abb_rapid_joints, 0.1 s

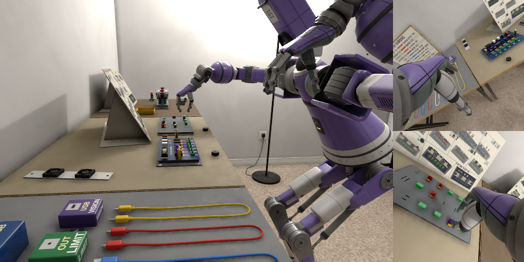R joints 123 79 -85 104 -106 60 -152, 554 -386 70, 0 0 -100, 100 1 0, 15, tips 15 26 124, 15 68 125, 6 43 74, -10 40 66. L joints 148 97 -62 127 100 -100 31, 348 367 259, 0 0 -100, -100 0 0, 96, tips 15 12 123, 21 -106 124, 4 -106 125, -13 -107 122. Torso joints 282. Base. Camera 634 942 317, -10 -96 -26, -99 10 1
T_ROB_R: MoveAbsJ [123.4,79.5,-84.8,104.0,-106.1,59.6,-152.0], vmax, fine, tool0;
T_ROB_R: g_MoveTo 14.5;
T_ROB_R: Set_thumb [14.8,26.0,124.0];
T_ROB_R: Set_index [15.1,68.0,125.3];
T_ROB_R: Set_middle [6.3,43.2,74.1];
T_ROB_R: Set_ring [-10.0,40.1,65.9];
T_ROB_L: MoveAbsJ [147.8,97.3,-61.6,127.4,100.1,-99.9,31.3], vmax, fine, tool0;
T_ROB_L: g_MoveTo 96.0;
T_ROB_L: Set_thumb [15.1,12.3,123.0];
T_ROB_L: Set_index [21.1,-105.7,124.2];
T_ROB_L: Set_middle [3.9,-106.4,125.1];
T_ROB_L: Set_ring [-12.5,-106.9,121.5];
Set_torso [282.1];
Set_base [0.0,0.0,0.0];

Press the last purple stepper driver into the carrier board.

T_ROB_R: MoveAbsJ [121.8,79.9,-85.4,103.7,-107.0,57.5,-152.0], vmax, fine, tool0;
T_ROB_R: Set_thumb [14.8,26.1,124.0];
T_ROB_R: Set_index [14.9,67.1,124.8];
T_ROB_R: Set_middle [6.2,43.6,73.9];
T_ROB_R: Set_ring [-10.0,40.7,65.4];
T_ROB_L: Set_thumb [15.1,12.0,123.1];
T_ROB_L: Set_middle [4.0,-106.5,125.0];
Set_base [0.1,0.1,0.0];
